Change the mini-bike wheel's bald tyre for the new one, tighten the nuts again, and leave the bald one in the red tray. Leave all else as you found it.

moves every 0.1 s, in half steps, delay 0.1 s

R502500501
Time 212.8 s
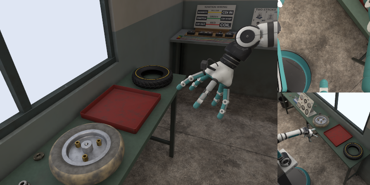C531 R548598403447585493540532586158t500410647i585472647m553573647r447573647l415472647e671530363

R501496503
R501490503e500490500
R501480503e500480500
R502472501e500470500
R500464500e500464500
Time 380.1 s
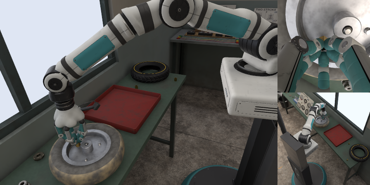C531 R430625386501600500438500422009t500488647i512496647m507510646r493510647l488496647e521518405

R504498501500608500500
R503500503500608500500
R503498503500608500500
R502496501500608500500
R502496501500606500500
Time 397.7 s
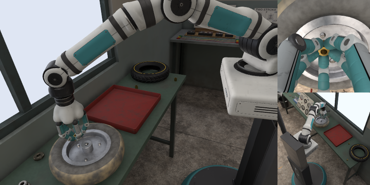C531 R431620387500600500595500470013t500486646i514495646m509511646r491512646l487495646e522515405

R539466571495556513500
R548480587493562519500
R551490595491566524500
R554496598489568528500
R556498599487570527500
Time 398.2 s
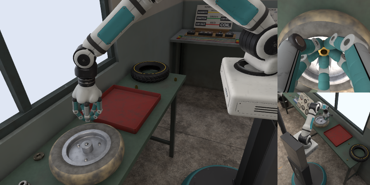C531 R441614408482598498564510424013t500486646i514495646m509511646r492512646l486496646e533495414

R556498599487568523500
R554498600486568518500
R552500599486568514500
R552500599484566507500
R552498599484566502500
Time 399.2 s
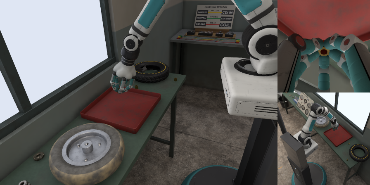C531 R468614461467594510445489417013t500486646i514495646m509511646r492512646l486496646e552479434

R550498599486568503500
R552498599485568505500
R552498599485568501500
R550498599482568495500
R547500600480568490500
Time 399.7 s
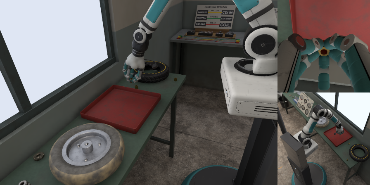C531 R481614487473595515408479468013t500486646i514495646m509511646r492512646l486496646e557478444

R549506600478568485500
R547520595479568483500
R543542588479570483500m489490492r509487491
R535564571480570484500
R524582550485568488500
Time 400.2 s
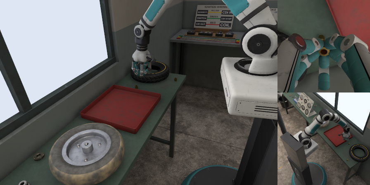C531 R494621512494600505406492533013t500486646i513495646m509511646r491512646l486496646e555486459

R513586527491556490500
R508578512496542494500
R504562501500526500500
R503548499
R501534498
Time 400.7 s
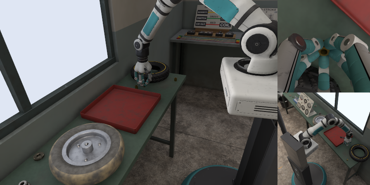C531 R496641517500600499426501568013t500486646i513495646m509511646r491512646l486496646e547502471

R501522498
R501510498
hold
hold
hold
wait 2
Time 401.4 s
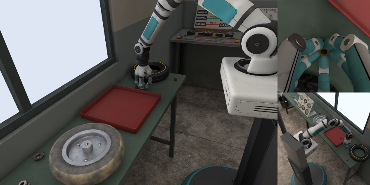C531 R496646517500600500426500567013t500486646i513495646m509511646r491512646l486496646e546506472

R501500496
hold
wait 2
Rt500505498i494502497m494495496r505493496l507503496
R500500500t500499500i499500500m500499500r500499500l501500500
Ri501500500m500501500r500501500l499500500
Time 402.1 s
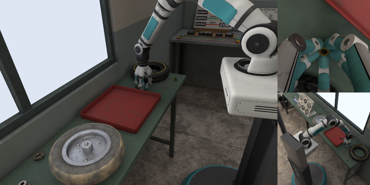C531 R496646517500600500426500567014t500486646i514495646m510512646r491512647l486496646e546506472

R503498499m500501500r500501500
R503496499t500500499i501500499m500501499r500501499l499500499
R503490499t500499499m500501499r499501499
R503474499t500495499i505498499m503504499r497504499l495498499
R501458498t500490500i508497500m505508500r494507500l492497500
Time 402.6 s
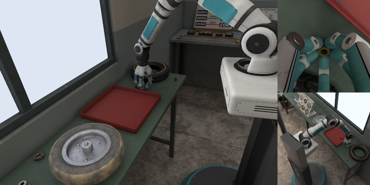C531 R496645517500600500426500567017t500484646i516495646m511513646r490514646l484495646e546505472

R501438498502494501500t500488501i511496501m506510501r493509501l489496501
R499424491503486503500t500488501i512496501m507510501r493509501l488496501
R495412479508480507500t500489501i512496501m507510501r493509501l488496501
R488406463513476511500t500489500i512497500m507510500r493509500l489496500
R479414443515474517500m505507500
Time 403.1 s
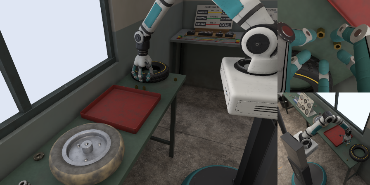C531 R495626514496600504419494559049t500467647i531490646m519526647r481526647l469490647e551494466

R474430423516474519500t500496500l495499500
R469452409515474521500i502499500r499502500
R465472401514474520500l499500500
R462488398511474517500
R461496397508474512500
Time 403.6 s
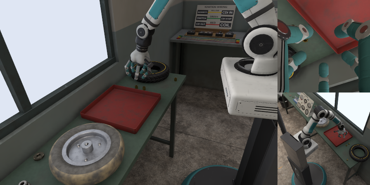C531 R486612492476596515411472535062t500461647i537488646m523532647r477531647l463488647e560478448

R461498397504474506500
R462498399499474502500
R462498399497474501500
R461498397499474502500
R461500397500474500500
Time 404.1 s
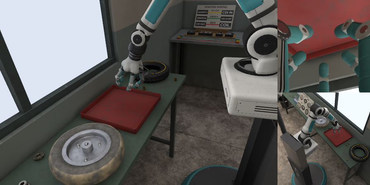C531 R475612464469594511406468512062t500461647i537488646m523532647r477531647l463488647e558476437

R462500398500474500500
R462498399499474502500
R460496399499474502500
R460498399500474500500
R460498399500472496500
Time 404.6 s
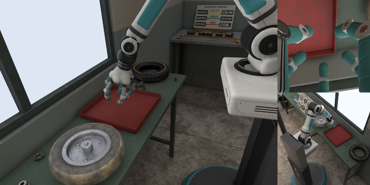C531 R463612436467594504406467489062t500461647i537488646m523532647r477531647l463488647e553477427

R460498399500474489500
R458496398500474483500
R458498398500474477500
R459498401502474473500
R459498401504474474500
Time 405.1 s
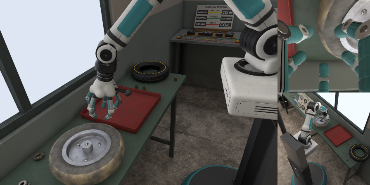C531 R452612409481598499408482466062t500461647i537488646m523532647r477531647l463488647e544484417

R460498403503474475500
R465498414503478482500
R472498427501482487500
R479496443500484494500
R484496457499488497500
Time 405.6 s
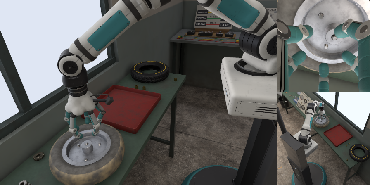C531 R443612385500600500415500448062t500461647i537488646m523532647r477531647l463488647e531499406

R492498477
hold
hold
hold
hold
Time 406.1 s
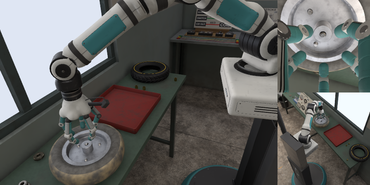C531 R441612381500600500417500444062t500461647i537488646m523532647r477531647l463488647e529503403

hold
R503496503
R502496505
hold
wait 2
R504522500t500503500i497501500m498497500r502497500l503501500
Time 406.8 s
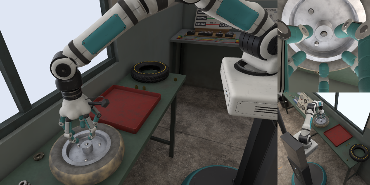C531 R441612381500600500417500444062t500461647i537488646m523532647r477531647l463488647e529503403

R504546500t500505500i496501500m497496500r503496500l505502500
R504556501t500505500r503496500
R502548501t500505500i496501500m497496500r503496500l505502500
R502540501t500504500i496501500m497496500r503496500l504501500
R502532501i496502500
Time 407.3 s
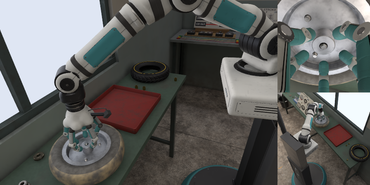C531 R441624381500600500417500444050t500467647i533489646m520527647r480527647l469490647e526508402

R504524501t500503499i496501499m497496498r503496498l505501498
R504518501t500501500i500501500m499499500r500499500l501500500
Ri499500500
Rr499501501
hold
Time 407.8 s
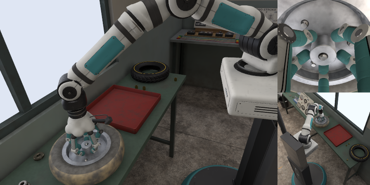C531 R441630381500600500417500444044t500470646i529490646m518524646r482524647l471491646e525512402

R502498501502500501500
hold
hold
Rt500501500m499499500r502498500l502501500
Rt500505500i496501500m497496500r503496500l505502500
Rr503496500
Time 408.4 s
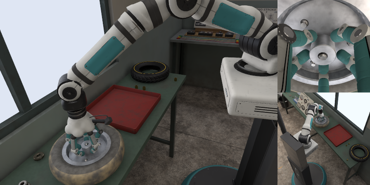C531 R441630381500600501417500444043t500470646i529490646m518524647r483524647l472491647e525512401

Rt500505500i496502500m497496500r503496500l505502500
Rt500499500i496502501m497496500r503496500l500500499
Rt500499500i496502501m499498500r504495500
Ri495501500m500500499r501499499l500500499
Rt500508497i492503495m494492495r506492495l510503496
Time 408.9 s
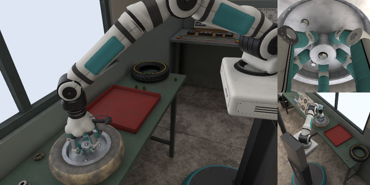C531 R441630381500600501417500444035t500473647i524492648m515520647r485519648l473491647e525512402

Rt500520490i476508485m484479485r516479484l526508486
Rt500529482i465512472m477469473r524468471l538512473
Rt500530481i462512470m476467470r525466468l540513470
Rm476468470
hold
Ri463511471
Rm475469471
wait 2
R504494501
R504492501
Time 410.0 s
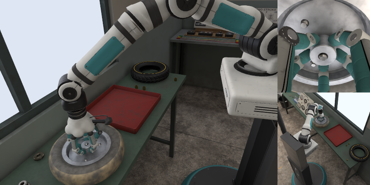C531 R441630381500600501417500444030t500476646i522494646m514518645r486518646l476492646e525512402

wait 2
Ri463510471r525467468l538514470
hold
R504490501
R504480501
R504466501
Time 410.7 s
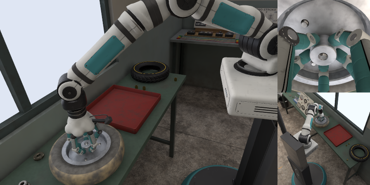C531 R441629381500600501417500444030t500476646i522494646m514518645r486518646l476493646e525511402

R504452501
R505438504500502500500
R510424508500506500500i463509472m474470471l539514470
R523426528500510500500
R540438558500516500500
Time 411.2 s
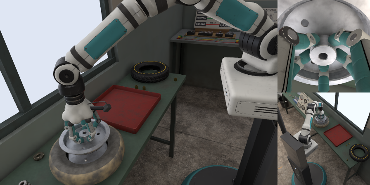C531 R442614382500600501415500447030t500476646i522494646m514518645r487518646l476493646e529504403

R555460579498520499500
R562480588498520499500
R563492591500520500500
R563496591500520500500
R564496589501520498500
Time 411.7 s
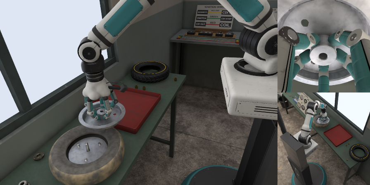C531 R457608404499600500407499463030t500476646i522494646m514518645r487518646l476493646e540488413

R564496589501520498500
R564494589502520501500
R563494591502520501500
R563496591501520498500
R563496591501520498500
